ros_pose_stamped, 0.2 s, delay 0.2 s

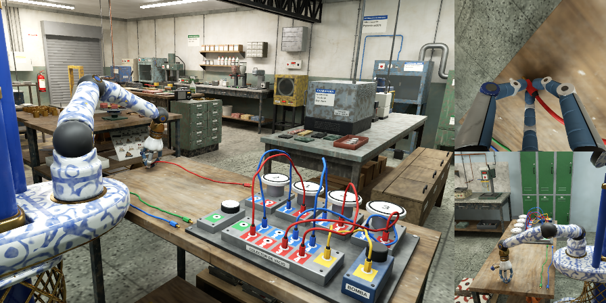R 529 288 884, -8 27 -96, 25 -93 -28, 11, tips 0 -15 144, 12 6 145, -11 6 145. Base. Camera -360 -937 1363, 74 62 -26, 65 -76 3
pose: {position: {x: 0.5294, y: 0.2882, z: 0.8843}, orientation: {x: -0.981, y: -0.131, z: 0.020, w: 0.142}}
gripper: {position: 0.0109}
thumb: {thumb_x: 0.0000, thumb_y: -0.0146, thumb_z: 0.1437}
index: {index_x: 0.0118, index_y: 0.0058, index_z: 0.1448}
middle: {middle_x: -0.0113, middle_y: 0.0056, middle_z: 0.1451}
base: {forward: 0.0000, left: 0.0000, turn_left: 0.000}

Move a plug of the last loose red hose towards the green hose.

pose: {position: {x: 0.5293, y: 0.2881, z: 0.8845}, orientation: {x: -0.981, y: -0.131, z: 0.020, w: 0.142}}
gripper: {position: 0.0125}
thumb: {thumb_x: 0.0000, thumb_y: -0.0159, thumb_z: 0.1439}
index: {index_x: 0.0131, index_y: 0.0063, index_z: 0.1450}
middle: {middle_x: -0.0127, middle_y: 0.0062, middle_z: 0.1453}
base: {forward: 0.0000, left: -0.0002, turn_left: 0.000}
